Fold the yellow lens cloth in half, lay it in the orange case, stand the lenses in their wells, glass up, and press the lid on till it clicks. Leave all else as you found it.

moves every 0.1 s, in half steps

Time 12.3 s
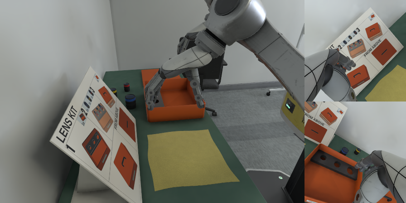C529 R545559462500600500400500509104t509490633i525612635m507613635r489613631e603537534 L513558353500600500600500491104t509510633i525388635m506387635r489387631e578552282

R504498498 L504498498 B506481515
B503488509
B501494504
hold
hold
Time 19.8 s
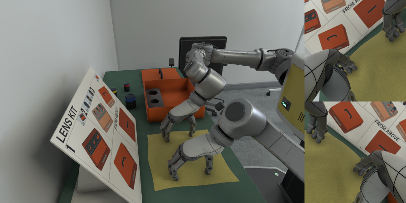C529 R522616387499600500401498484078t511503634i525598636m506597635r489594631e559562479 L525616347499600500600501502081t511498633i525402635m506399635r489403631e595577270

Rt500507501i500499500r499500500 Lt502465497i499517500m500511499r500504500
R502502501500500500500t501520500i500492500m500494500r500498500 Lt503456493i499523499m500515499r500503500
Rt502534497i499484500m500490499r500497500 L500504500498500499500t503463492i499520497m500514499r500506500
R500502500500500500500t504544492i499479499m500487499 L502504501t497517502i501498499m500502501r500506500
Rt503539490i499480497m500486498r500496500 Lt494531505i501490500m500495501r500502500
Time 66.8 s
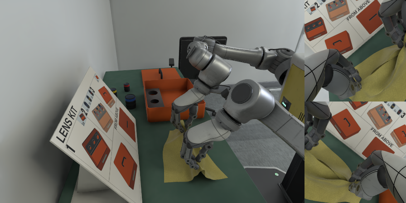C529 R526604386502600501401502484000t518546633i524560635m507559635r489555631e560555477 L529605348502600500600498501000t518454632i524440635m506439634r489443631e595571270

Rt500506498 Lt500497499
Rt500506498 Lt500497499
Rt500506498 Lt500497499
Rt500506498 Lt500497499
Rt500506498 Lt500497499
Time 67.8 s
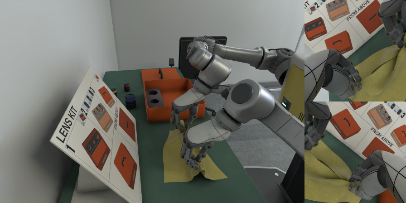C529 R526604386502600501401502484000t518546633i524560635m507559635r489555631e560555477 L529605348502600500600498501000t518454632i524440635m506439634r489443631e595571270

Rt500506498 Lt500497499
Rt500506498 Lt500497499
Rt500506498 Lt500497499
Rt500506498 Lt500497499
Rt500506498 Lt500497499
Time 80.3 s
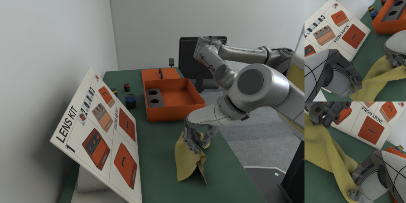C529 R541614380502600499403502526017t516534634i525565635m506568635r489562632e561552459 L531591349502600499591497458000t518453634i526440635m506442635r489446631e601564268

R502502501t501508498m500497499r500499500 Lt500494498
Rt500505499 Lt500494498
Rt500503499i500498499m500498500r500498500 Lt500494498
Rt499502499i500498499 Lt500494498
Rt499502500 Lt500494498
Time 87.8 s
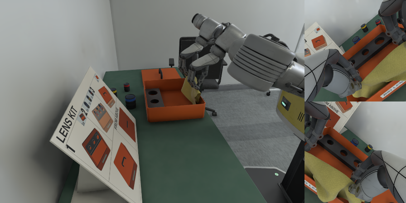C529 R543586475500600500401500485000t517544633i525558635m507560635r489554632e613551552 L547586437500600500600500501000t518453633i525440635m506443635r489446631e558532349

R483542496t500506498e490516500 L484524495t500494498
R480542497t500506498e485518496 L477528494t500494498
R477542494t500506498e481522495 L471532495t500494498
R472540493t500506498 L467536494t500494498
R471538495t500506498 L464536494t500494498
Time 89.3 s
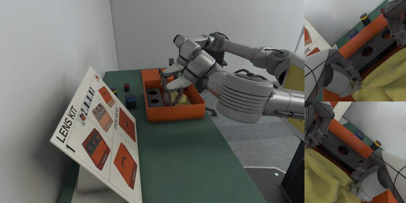C529 R520608473501600500401501485000t517544633i525558635m507560635r489554632e599562546 L520608435500600500600500501000t518453633i525440636m506442635r489446631e553552345

Rt500506498 Lt500494498
Rt500506498 Lt500494498
Rt500506498 L501498498t500494498
Rt500506498 Lt500494498
Rt500506498 Lt500494498
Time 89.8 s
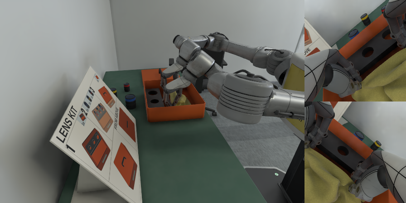C529 R520609473500600500401500485000t517544633i525558635m507560635r489554632e598563546 L520609435500600500600500502000t518453634i525440636m506442635r489446631e552552345

Rt500506498 Lt500494498
Rt500506498 L502498497t500494498
R501496496t500506498 L504498495t500494498
Rt500506498 Lt500494498
Rt500506498 Lt500494498
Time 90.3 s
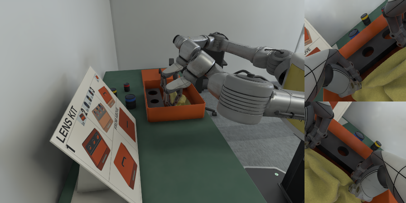C529 R520608473500600500401500485000t517544633i525558635m507560635r489554632e598563546 L520609434500600500600500501000t518453634i525440636m506442635r489446631e552552345

Rt500506498 Lt500494498
Rt500506498 Lt500494498
R507494498t500506498 L506494499t500494498
R513488500t500506498 L514488498t500494498
R520478501t500506498 L524478499t500494498
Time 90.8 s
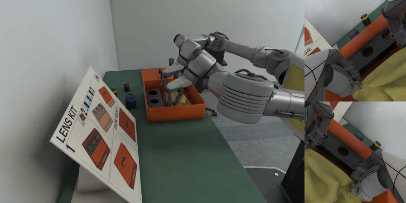C529 R521607473500600500401500485000t517544633i525558635m507560635r489554632e599562546 L522607434500600500600500502000t518453634i525440636m506442635r489446631e553551345

R527470501t500506498 L531470499t500494498
R533466503t500506498 L537464502t500494498
R536464503t500506498 L539460503t500494498
R536460503t500506498 L542458502t500494498
R537458502t500506498 L541456500t500494498
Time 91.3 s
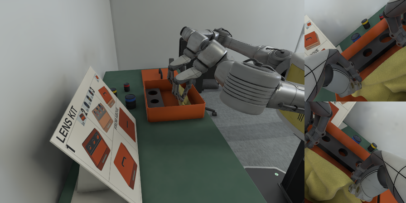C529 R530598474500600500401500485000t517544633i525558635m507560635r489554632e604557549 L531598435499600500600501502000t518453634i525440636m506442635r489446631e554545345

R537458502t500506498 L541456500t500494498e511466506
R534458502t500506498 L540458501t500494498
R533460503t500506498 L537458502t500494498
R532462502t500506498 L533460501t500494498
R526466500t500506498 L528464500t500494498
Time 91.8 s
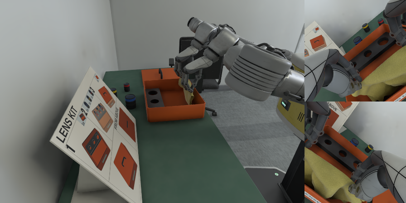C529 R538588475500600500401500485000t517544633i525558635m507560635r489554632e610552551 L541587436499600500600501501000t518453634i525440636m506442635r489446631e557537346

R520474501t500506498 L523474500t500494498
R513484500t500506498 L513484500t500494498
Rt500506498 L506492499t500494498
Rt500506498 Lt500494498
Rt500506498 Lt500494498
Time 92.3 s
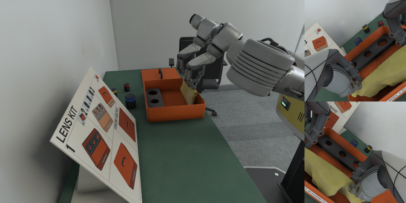C529 R540585475500600500401500485000t517544633i525558635m507560635r489554632e611551551 L543584436500600500600500502000t518453634i525440636m506442635r489446631e558535347

Rt500506498 Lt500494498
Rt500506498 Lt500494498
Rt500506498 Lt500494498
Rt500506498 Lt500494498
Rt500506498 Lt500494498
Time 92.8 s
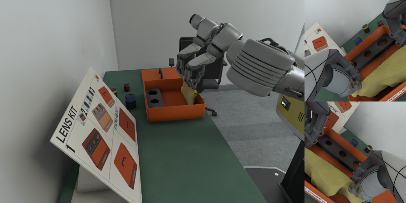C529 R540585475500600500401500485000t517544633i525558635m507560635r489554632e611551551 L543584436500600500600500502000t518453634i525440636m506442635r489446631e558535347

Rt500506498 Lt500494498
R504500498t500506498 L504498498t500494498
R507506498t500506498 L507502498t500494498
R507512498t500506498 L510506497501500498500t500494498
R507518498500498500500t500506498 L511508499t500494498
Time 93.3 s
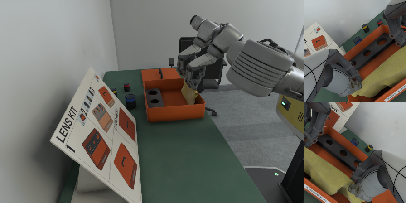C529 R541587475500600500401500485000t517544633i525558635m507560635r489554632e611551552 L544585436500600500600500502000t518453634i525440636m506442635r489446631e558535347

R501522498t500506498 L505510497t500494498i499507498
R490520497t500506498 L492514497t500494498
R477518494t500506498 L478516495t500494498m500501500r500501500
R467520494t500506498 L469520493t500493498
R464522494t500506498 L465524493t500493498
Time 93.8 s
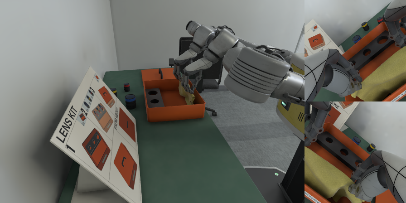C529 R535593474501600500401501484000t517544633i525558635m507560635r489554632e609554551 L539590435501600500600499502000t518453634i525441636m506443635r489447631e556538346

R464522494t500506498 L462526493t500493497m500501499
R465522495t500506498 L464528494t500492497r500501500
R467524494t500506498 L464530494t500492497i499508497
R468526495t500506498 L464532494t500493498m500501500
R470526496t500506498 L464532494t500493498e494522498
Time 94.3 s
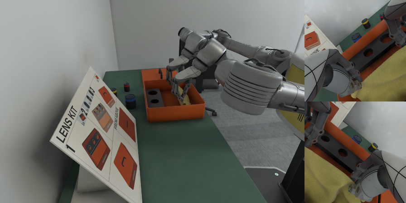C529 R526600474501600500401501484000t517544633i525558635m507560635r489554632e602559548 L529598434501600500600499502000t518453634i526441636m506444634r489448631e554545345

R473526496t500506498 L467532494t500493498i498507498
R474524494t500506498 L469530493t500493498
R477520494t500506498e483508489 L474528494
R478518495t500506498 L474524494t501492497i498507497
R481514498t500506498 L478520495t501492497m500501500
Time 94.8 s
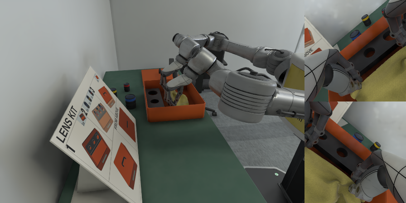C529 R519607473501600500401501484000t517544633i525558635m507560635r489554632e598562545 L521606434501600500600499501000t518453634i526441636m506444634r489448631e553550344

R484510498t500506498 L483516496t501492497r500501500
R491506495t500506498 L490508497t501492497
Rt500506498 Lt501492497
R501498498t500506498 Lt501492497
Rt500506498 Lt501492497
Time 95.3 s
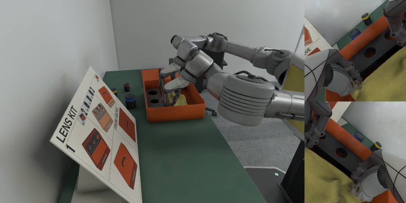C529 R517608473500600500401500484000t517544633i525558635m507560635r489554632e597563545 L518608433501600500600499502000t518452634i525441636m506444635r489449631e553552344

Rt500506498 Lt501492497
Rt500506498 Lt501492497
Rt500504499i499496499m500499500r500501500 Lt500494498i498507498r500498500
R503496500502502501500t499498500i500502500m500503500r500506500 L503500500499498502500t499502499i499500499m500495500r500492501
Rt498491501i500509500m500508500r500508500 L503498500t498512500i499493499m500490500r500483502
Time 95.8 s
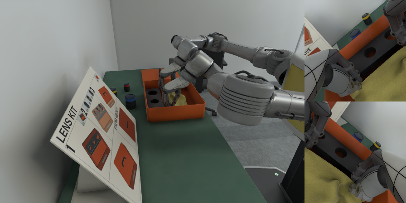C529 R517608473500600500401500485001t517543633i525559635m507561635r489558631e597563545 L519608434500600500600500502000t518454634i525441636m506442634r489444632e552552344

R503494500t498488501i500511500m500510500r500513500 L503496500t497515501i500489500m500487501r500487500
L503494500t498514501r500492499
R504494498r500508500 L504494498t499507500r500495499
R504494498 L504494498
R504492498 L502494497
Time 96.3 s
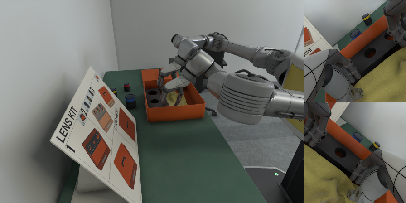C529 R517607473500600500401500485022t515532634i525569635m507570635r489570632e597562545 L519607434500600500600500502022t515468634i525430636m506431636r489430632e553552344

R502488497i500501500 L502490497m500499500r500498500
R502482497 L504482498
R504470498t500499500m500501500r500501500 L506470499t500501501i500499500m500499500
R506456499 L510456500
R511444499 L516444500t500501500
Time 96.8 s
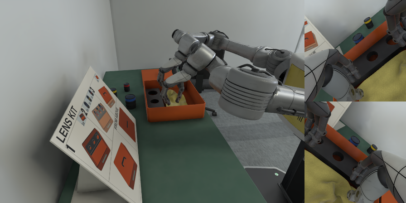C529 R518600473500600500401500485024t515531634i525570635m507571635r489571632e597560545 L520600434500600500600500502024t515470635i525429636m506430636r489429632e553549344

R514432498 L520432501e512458502
R516432500 L521432499
R514442498 L518442499
R510462497 L513462500
R504482498 L506480499
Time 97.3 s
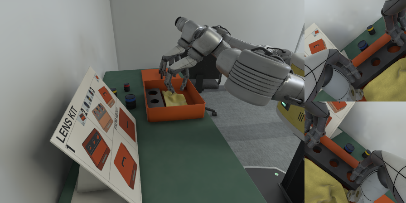C529 R521586473500600500401500485024t515530634i525570635m507571635r489571632e598554544 L524586434500600500600500502024t515470634i525429636m506429636r489429632e556539345

hold
hold
hold
B501497501
B504489506
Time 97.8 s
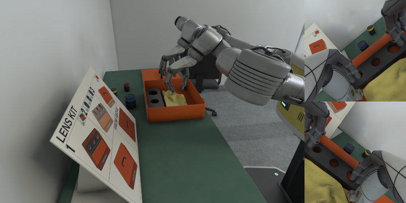C529 R520586473500600501401500484024t515530634i525570635m507571635r489571632e598554544 L524586434500600500600500503024t515470634i525429636m506429636r489429632e556539345

B510476513
B515463520
B519452525
B522446528
B523444529
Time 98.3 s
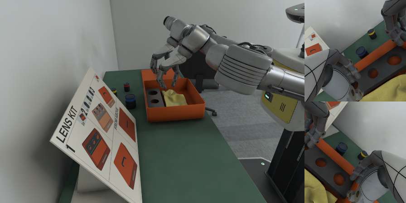C529 R507586484500600500403500476024t515530634i525570635m507571635r489571632e581554559 L514586445500600500599500511024t515470634i525429636m506429636r489429632e554539357

B522446529
B520451526
B517460521
B512472515
B506486508
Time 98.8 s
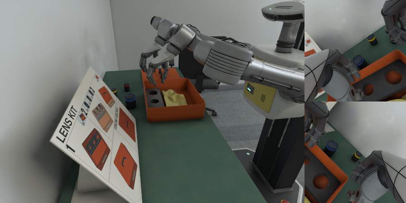C529 R494587493500600500405500469024t515530634i525570635m507571635r489571632e560553574 L504587455500600499598500519024t515470634i525429636m506429636r489429632e551539370

hold
hold
hold
hold
hold
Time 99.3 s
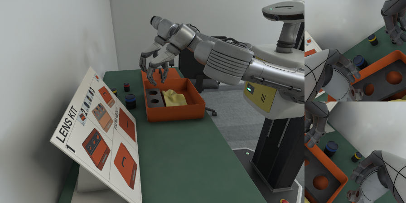C529 R494586492500600500405500469024t515530634i525570635m507571635r489571632e559554575 L504586454500600500598500519024t515470634i525429636m506429636r489429632e550539371

hold
hold
hold
hold
hold
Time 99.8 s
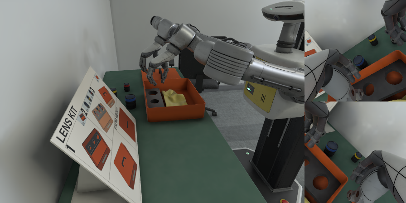C529 R494586492500600500405500468024t515530634i525570635m507571635r489571632e559554575 L504586454500600500598500519024t515470634i525429636m506429636r489429632e550539371

Lt501495500i500492501m500497501
Lt504478498i502472500m500487504r500491502
Lt509452488i503441489m500450502r498471503
Lt513436471i503434476m499421484r495440492
Lt511449472i501450473m498428475r493430476
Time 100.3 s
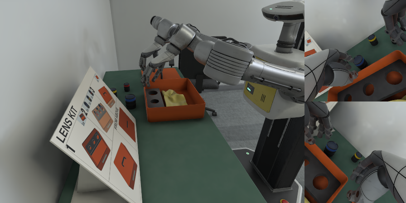C529 R494586492500600500405500469024t515530634i525570635m507571635r489571632e559554575 L504586454500600500598500519035t526416618i528364622m506365633r486384632e550539371

Lt507469476i500475481
Lt503489490m499487490
Lt501498497i498503504m500501500
Lt498509502i492529522m499527515r500515510
Lt496525498i490565530m499583512r503561519
